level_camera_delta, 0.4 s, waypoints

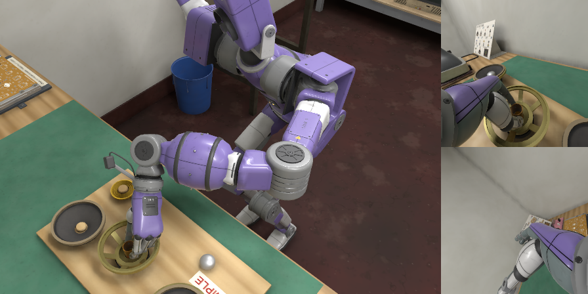R -303 390 906, -33 9 -94, -94 4 34, 96, tips 15 -12 123, 21 106 124, 4 106 125, -13 107 122. L -198 803 474, -37 92 -14, -36 0 93, 13, tips 16 -27 124, 15 -66 125, 6 -44 67, -10 -42 59. Base. Camera 863, 0 72 70, 100 0 0

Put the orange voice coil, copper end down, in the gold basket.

R500500500 L501501500500500500487t500494499i501506499m500500500r500500500 B500500500
